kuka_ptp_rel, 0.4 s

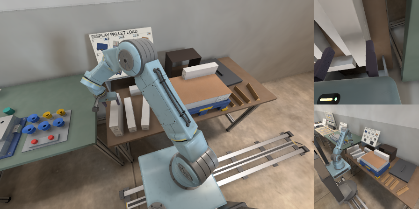R joints -21 45 25 91 -38 57 46, 514 333 189, 0 0 -100, 12 99 0, 65. Torso joints 532. Base. Camera 11 163 771, 57 -17 -80, -29 -96 0

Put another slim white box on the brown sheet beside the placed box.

PTP_REL {A1 -0.26, A2 0.81, A3 -0.33, A4 0.08, A5 -0.05, A6 -1.01, A7 0.58}
